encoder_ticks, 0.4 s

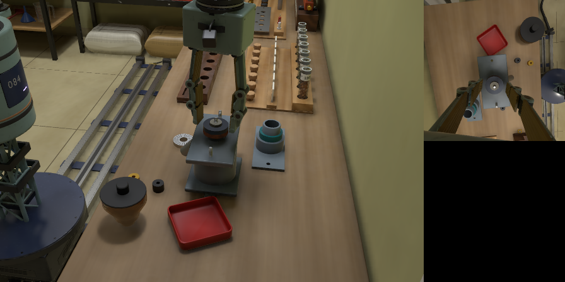R joints 21 45 89 0 47 -98, 831 -314 168, -1 0 -100, -98 22 1, 72. Torso joints 164. Camera 940 -1075 637, -13 81 -57, 99 16 1
2290,2561,3057,2045,2579,929,72,164

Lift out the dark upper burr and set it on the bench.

2291,2562,3061,2046,2572,927,32,164
